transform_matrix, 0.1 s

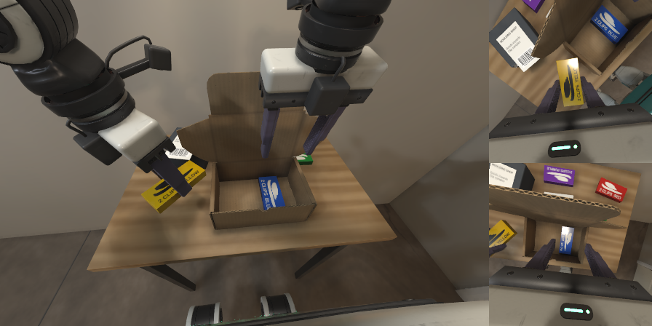R 378 -115 174, 21 0 -98, 0 -100 0, 76. L 360 111 124, 14 -12 -98, -68 -74 0, 51. Base. Head -6 47. Camera 149 -8 385, 68 -7 -73, -10 -99 0
right matrix: 0.979 -0.004 0.206 0.378 -0.003 -1.000 -0.003 -0.115 0.206 0.002 -0.979 0.174; gripper: 0.076
left matrix: 0.724 -0.676 0.136 0.360 -0.665 -0.737 -0.124 0.111 0.184 -0.001 -0.983 0.124; gripper: 0.051
base: 0.000 0.000 0.000
head: -0.103 0.813

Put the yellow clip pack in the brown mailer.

right matrix: 0.979 0.010 0.206 0.387 0.010 -1.000 0.000 -0.123 0.206 0.002 -0.979 0.235
left matrix: 0.852 -0.500 0.152 0.347 -0.493 -0.866 -0.087 0.069 0.175 -0.001 -0.985 0.142; gripper: 0.047
base: 0.000 0.000 -0.001
